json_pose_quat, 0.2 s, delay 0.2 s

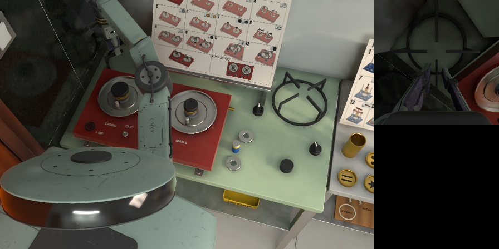R 757 436 856, 0 0 -100, -60 -80 0, 24. Base. Camera 32 -237 1918, 43 24 -87, 41 -91 -5
{"arm": {"position": [0.757, 0.436, 0.856], "rotation": [0.002, 0.948, -0.319, -0.001], "gripper": 0.024}, "base": [0.000, 0.000, 0.000]}

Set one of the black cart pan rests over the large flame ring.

{"arm": {"position": [0.757, 0.437, 0.838], "rotation": [0.002, 0.948, -0.318, -0.001]}}
